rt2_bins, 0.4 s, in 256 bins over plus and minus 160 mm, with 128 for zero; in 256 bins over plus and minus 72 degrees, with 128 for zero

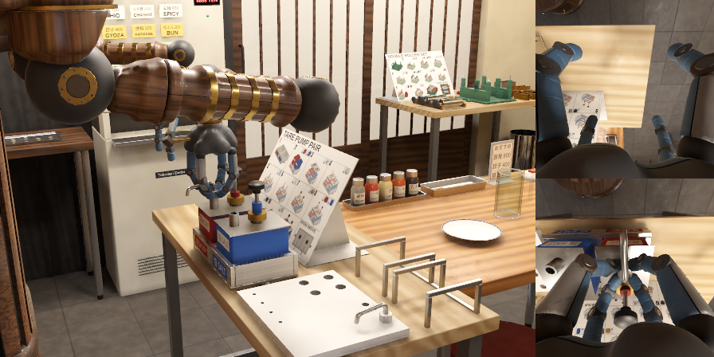R 460 232 158, 1 0 -100, 72 69 1, 19, tips 0 -19 177, 20 -1 177, 0 20 177, -19 0 177. L 498 570 194, 1 -1 -100, -70 71 -1, 176, tips 0 98 179, 97 0 179, 0 -98 179, -98 0 179. Base. Camera -25 -1191 639, 39 87 -29, 91 -42 -2

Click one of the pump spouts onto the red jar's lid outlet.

0 128 128 125 128 128 128 249 128 128 128 128 128 128 128 128 128 128 128 128 128 128 128 128 128 128 25 128 128 128 128 128 128 128 128 128 128 128 128 128 128 128
